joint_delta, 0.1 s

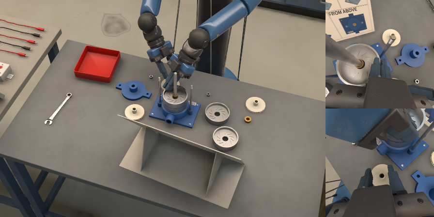R joints -9 -17 92 37 -52 -66, 380 -62 80, 35 54 -77, 84 -54 0, 38. L joints -32 -3 84 3 -42 -5, 475 -40 110, 52 -37 -77, -57 -82 0, 5. Torso joints 845. Base. Camera 1539 325 1426, -57 -21 -79, -32 95 -1

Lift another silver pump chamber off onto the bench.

L499498510496492502495 B500500500
